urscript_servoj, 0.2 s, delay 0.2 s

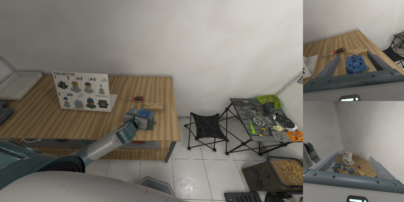R joints 21 39 36 125 -60 88 -4, 441 -312 1435, 35 93 -7, 89 -36 -27, 128. L joints -1 30 -37 132 -21 -70 -129, 531 191 1013, 86 -1 -50, -1 -100 0, 110. Torso joints 923. Base. Head 16 51. Camera 125 21 1643, 61 18 -77, 28 -96 0
servoj([0.3716, 0.6727, 0.6231, 2.1828, -1.0500, 1.5282, -0.0669]) # right
rq_move(0) # right
servoj([-0.0171, 0.5250, -0.6543, 2.3034, -0.3618, -1.2152, -2.2577]) # left
rq_move(35) # left
set_torso([0.923])
set_base([0.000, 0.000, 0.0000])
set_head([0.2829, 0.8831])

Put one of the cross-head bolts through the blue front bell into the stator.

servoj([0.3708, 0.6734, 0.6259, 2.1871, -1.0481, 1.5272, -0.0638]) # right
servoj([-0.0220, 0.5129, -0.6419, 2.3573, -0.3603, -1.2698, -2.2862]) # left
set_base([0.000, 0.000, 0.0001])
set_head([0.2854, 0.8830])
